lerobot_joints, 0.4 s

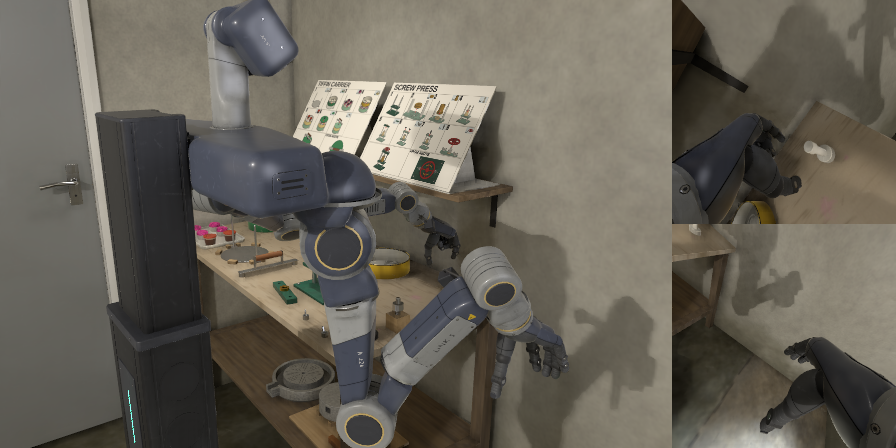R joints 33 13 16 129 26 -114 -33, 341 -356 163, 0 0 -100, 100 0 0, 96, tips 15 -12 123, 21 106 124, 4 106 125, -13 107 122, -28 104 102. L joints 20 65 -58 48 39 -51 1, 743 185 128, 17 15 -97, -94 32 -12, 38, tips 15 -10 124, 15 -84 125, 7 -43 74, -10 -40 66, -21 -39 59. Torso joints 560. Base. Camera -364 -814 656, 57 77 -28, 80 -60 -1
{"right_j1.pos": 32.9, "right_j2.pos": 13.2, "right_j3.pos": 16.2, "right_j4.pos": 129.1, "right_j5.pos": 25.9, "right_j6.pos": -113.7, "right_j7.pos": -33.0, "right_grip.pos": 100, "right_thumb_x.pos": 14.9, "right_thumb_y.pos": -11.9, "right_thumb_z.pos": 123.1, "right_index_x.pos": 21.1, "right_index_y.pos": 105.6, "right_index_z.pos": 124.2, "right_middle_x.pos": 3.9, "right_middle_y.pos": 106.2, "right_middle_z.pos": 125.3, "right_ring_x.pos": -12.6, "right_ring_y.pos": 106.7, "right_ring_z.pos": 121.6, "right_little_x.pos": -28.2, "right_little_y.pos": 104.3, "right_little_z.pos": 102.2, "left_j1.pos": 20.1, "left_j2.pos": 65.4, "left_j3.pos": -58.4, "left_j4.pos": 47.9, "left_j5.pos": 38.9, "left_j6.pos": -50.6, "left_j7.pos": 1.1, "left_grip.pos": 40, "left_thumb_x.pos": 14.9, "left_thumb_y.pos": -10.0, "left_thumb_z.pos": 124.4, "left_index_x.pos": 15.3, "left_index_y.pos": -83.6, "left_index_z.pos": 125.5, "left_middle_x.pos": 6.5, "left_middle_y.pos": -43.2, "left_middle_z.pos": 74.2, "left_ring_x.pos": -9.9, "left_ring_y.pos": -40.3, "left_ring_z.pos": 65.9, "left_little_x.pos": -21.2, "left_little_y.pos": -39.0, "left_little_z.pos": 59.3, "t1.pos": 559.9, "forward.pos": 0.0, "left.pos": 0.0, "turn_left.pos": 0.0}

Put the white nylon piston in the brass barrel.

{"right_j1.pos": 32.9, "right_j2.pos": 13.0, "right_j3.pos": 16.3, "right_j4.pos": 129.0, "right_j5.pos": 26.0, "right_j6.pos": -113.5, "right_j7.pos": -33.0, "right_grip.pos": 100, "right_thumb_x.pos": 14.9, "right_thumb_y.pos": -11.9, "right_thumb_z.pos": 123.1, "right_index_x.pos": 21.1, "right_index_y.pos": 105.6, "right_index_z.pos": 124.3, "right_middle_x.pos": 3.9, "right_middle_y.pos": 106.2, "right_middle_z.pos": 125.3, "right_ring_x.pos": -12.6, "right_ring_y.pos": 106.7, "right_ring_z.pos": 121.6, "right_little_x.pos": -28.2, "right_little_y.pos": 104.3, "right_little_z.pos": 102.2, "left_j1.pos": 13.5, "left_j2.pos": 65.9, "left_j3.pos": -60.0, "left_j4.pos": 38.6, "left_j5.pos": 37.0, "left_j6.pos": -43.3, "left_j7.pos": 4.6, "left_grip.pos": 40, "left_thumb_x.pos": 14.9, "left_thumb_y.pos": -10.0, "left_thumb_z.pos": 124.4, "left_index_x.pos": 15.3, "left_index_y.pos": -83.7, "left_index_z.pos": 125.5, "left_middle_x.pos": 6.5, "left_middle_y.pos": -43.2, "left_middle_z.pos": 74.3, "left_ring_x.pos": -9.9, "left_ring_y.pos": -40.4, "left_ring_z.pos": 66.0, "left_little_x.pos": -21.0, "left_little_y.pos": -39.0, "left_little_z.pos": 59.3, "t1.pos": 560.7, "forward.pos": 0.0, "left.pos": 0.0, "turn_left.pos": 0.0}
